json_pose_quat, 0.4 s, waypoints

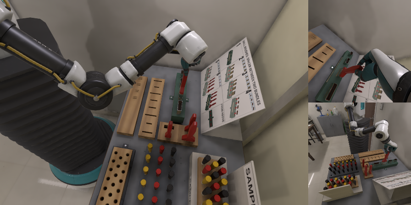R 557 -341 200, 11 -7 -99, 70 71 2, 3, tips 15 35 123, 16 60 125, 7 45 63, -10 43 56, -22 42 51. Base. Camera 133 -693 704, 35 47 -81, 83 -56 3
{"arm": {"position": [0.557, -0.341, 0.200], "rotation": [0.066, 0.379, 0.923, -0.014], "gripper": 0.003, "thumb": [0.015, 0.035, 0.123], "index": [0.016, 0.060, 0.125], "middle": [0.007, 0.045, 0.063], "ring": [-0.010, 0.043, 0.056], "little": [-0.022, 0.042, 0.051]}, "base": [0.000, 0.000, 0.000]}

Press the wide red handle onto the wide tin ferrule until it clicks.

{"arm": {"position": [0.557, -0.341, 0.196], "rotation": [0.065, 0.379, 0.923, -0.014], "gripper": 0.000, "thumb": [0.020, 0.074, 0.102], "index": [0.025, 0.018, 0.100], "little": [-0.021, 0.041, 0.051]}}
